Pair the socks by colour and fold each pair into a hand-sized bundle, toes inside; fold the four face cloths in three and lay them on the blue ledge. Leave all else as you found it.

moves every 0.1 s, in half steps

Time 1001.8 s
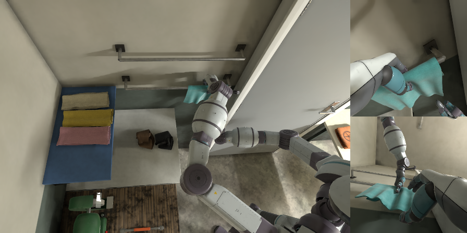C561 R585784427457453577523412459085t521506653i530611655m506611654e713806385 L570751439496598517519518403000t522454654i530433656m505434654e537712296

R500488524
R498488527t500499500
R499488529
R497488529
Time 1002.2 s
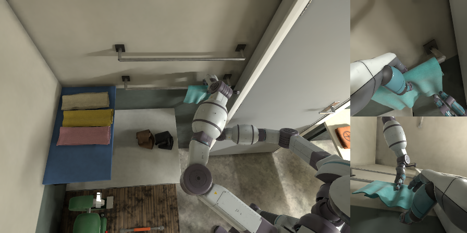C561 R585782433457453577523412459086t521504653i530611655m506611654e712804386 L570751439496598517519518403000t522454654i530433656m505434654e537712296

R499488529
R499486518
R499482508
R500480500
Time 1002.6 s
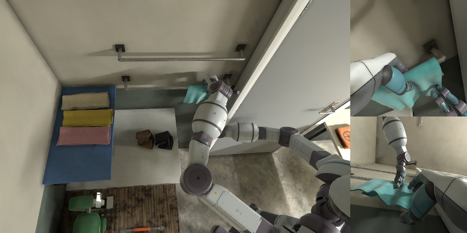C561 R585778436457453577523412459086t521504653i530611655m506611654e712802388 L570751439496598517519518403000t522454654i530433656m505434654e537712296

R500478500
R500480500
R500484500
hold
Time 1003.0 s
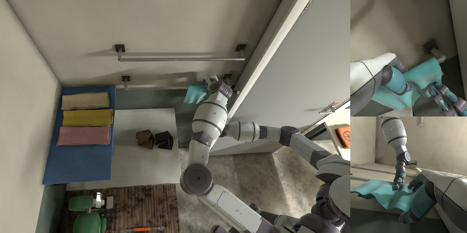C561 R585775436457453577523412459086t521504653i530611655m506611654e712801389 L570751439496598517519518403000t522454654i530433656m505434654e537712296

R500498500
hold
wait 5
Rt500504500i500498500m500497500
Rt500506500i500496500m500495500
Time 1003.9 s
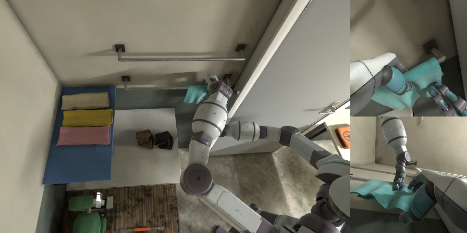C561 R585775436457453577523412459083t521506653i530610655m506610654e713801389 L570751439496598517519518403000t522454654i530433656m505434654e537712296

Rt500506500i500496500m500495500
Rt500505500i500496500m500495500
Rt500505500i500496500m500495500
Rt500505500i500496500m500495500
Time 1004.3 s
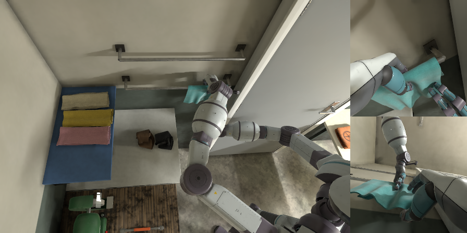C561 R585775436457453577523412459070t521513653i530605655m506603654e713801389 L570751439496598517519518403000t522454654i530433656m505434654e537712296

Rt500505500i500496500m500495500
Rt500504500i500496500m500495500
Rt500504500i500495500m500495500
Rt500504500i500495500m500495500
